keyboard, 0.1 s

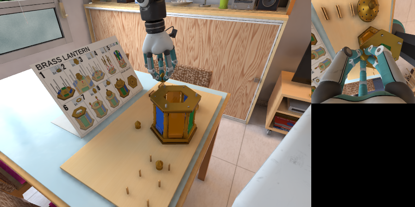R 18 279 566, 13 99 -2, -4 -2 -100, 18, tips 0 -16 147, 19 -6 146, 12 16 146, -9 13 146, -14 -4 146. Camera 488, -1 58 82, 100 1 0

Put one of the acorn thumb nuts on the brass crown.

> d1 x15
